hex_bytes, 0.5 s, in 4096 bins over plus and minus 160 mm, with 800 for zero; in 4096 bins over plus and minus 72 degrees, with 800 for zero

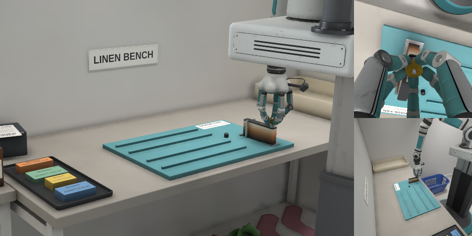R 320 496 1810, 0 100 0, -100 0 0, 22, tips 0 -19 146, 19 -7 147, 12 16 147, -10 15 147, -17 -5 147. Camera 596, 1 27 96, 100 -3 0

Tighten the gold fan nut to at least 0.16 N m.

80A7FA8047FB802E4DF4A8008008008008008008008008007FE7F47F7800800800
